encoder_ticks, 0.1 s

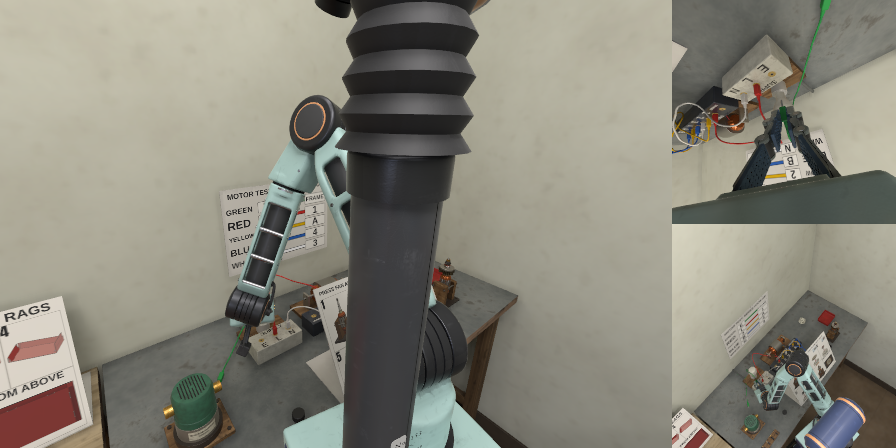R joints 0 38 36 139 55 -60 155, 500 118 150, 75 -18 -64, 24 97 1, 11. Torso joints 407. Base. Camera -214 242 671, 84 -43 -34, -45 -89 2
2052,2481,2453,3624,2678,1365,3816,11,407,0,0,2048

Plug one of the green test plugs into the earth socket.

2009,2549,2433,3605,2684,1281,3866,0,407,0,0,2048
